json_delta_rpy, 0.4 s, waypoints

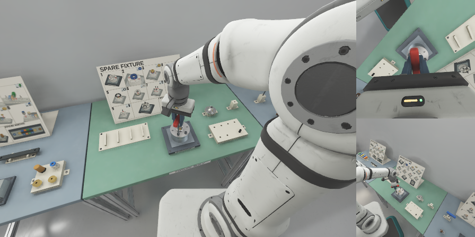R 384 148 1020, 0 0 -100, 33 94 0, 17. Camera 1 150 1489, 65 0 -76, 0 -100 0

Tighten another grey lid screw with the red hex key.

{"arm": {"position": {"x": -0.3, "y": -0.2, "z": 0.4}, "rotation": {"roll": 0.1, "pitch": 0.4, "yaw": -11.9}, "grip": 0.00}}
